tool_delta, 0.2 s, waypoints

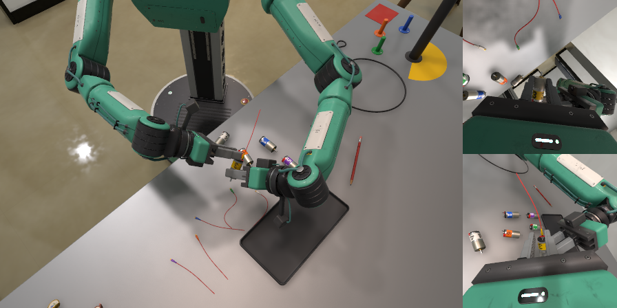R 5 676 398, 86 49 10, 41 -58 -70, 20. L 8 712 360, -72 56 42, -69 -67 -28, 24. Camera 814, 0 86 51, 100 0 0

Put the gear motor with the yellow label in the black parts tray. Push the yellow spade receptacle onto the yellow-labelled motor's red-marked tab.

R498500485496495510500 L502498487505509495476
